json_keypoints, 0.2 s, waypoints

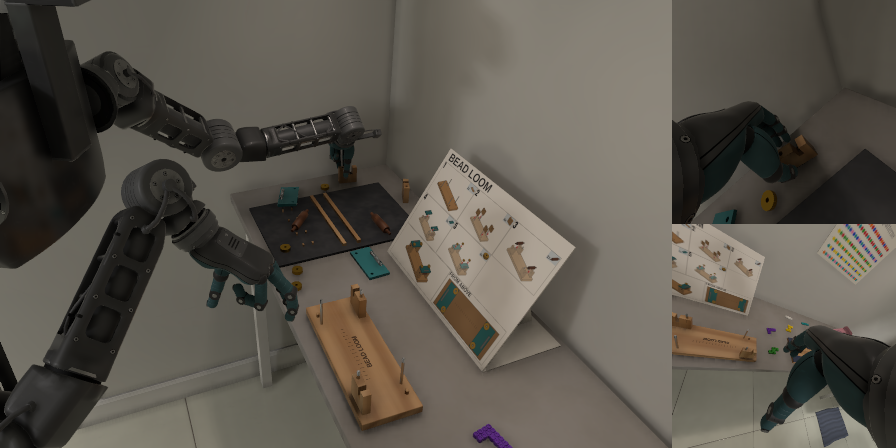R 433 -155 298, 0 0 -100, 100 0 0, 96, tips 15 -12 123, 24 105 124, 6 106 125, -10 40 66. L 453 742 43, -1 0 -100, 35 -94 -1, 38, tips 15 -20 125, 24 -73 126, 6 -74 125, -10 -40 66. Base. Camera 643 -758 866, -12 82 -56, 99 14 0
{"right": {"points": [432.6, -154.7, 417.6, 374.6, -154.7, 297.6, 490.6, -154.6, 297.6], "thumb": [15.0, -12.3, 123.0], "index": [23.7, 105.4, 124.3], "middle": [6.1, 106.3, 125.3], "ring": [-10.2, 40.0, 66.4]}, "left": {"points": [454.5, 741.1, 162.8, 463.5, 714.4, 42.6, 443.4, 768.8, 43.0], "thumb": [14.7, -20.3, 124.8], "index": [24.0, -72.9, 125.6], "middle": [6.2, -73.6, 125.2], "ring": [-9.8, -40.3, 65.6]}, "base": [0.0, 0.0, 0.000]}

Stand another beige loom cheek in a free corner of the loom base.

{"right": {"points": [432.5, -154.6, 417.6, 374.5, -154.7, 297.6, 490.5, -154.6, 297.6], "thumb": [14.9, -12.0, 123.1], "index": [23.1, 105.6, 124.3], "middle": [5.9, 106.3, 125.3], "ring": [-10.2, 40.0, 66.3]}, "left": {"points": [454.5, 741.0, 163.5, 462.3, 717.6, 43.3, 444.6, 765.5, 43.7], "thumb": [14.7, -27.2, 124.8], "index": [24.0, -66.9, 125.6], "middle": [6.2, -68.6, 125.2], "ring": [-9.8, -40.6, 64.9]}}
